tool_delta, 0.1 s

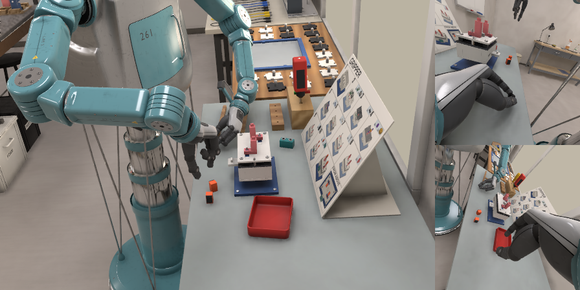R -80 582 892, 0 100 1, 56 -1 83, 19, tips 15 23 124, 15 70 125, 7 44 74. L -83 775 1325, -77 56 -30, -35 0 94, 2, tips 15 -35 125, 16 -58 126, 7 -44 69. Base. Camera 1599, -4 51 86, 100 9 0

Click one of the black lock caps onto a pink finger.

R500500500500500500501t500501500i500500500m500500500 L498500501500500500498t501495499i501504499m500500500
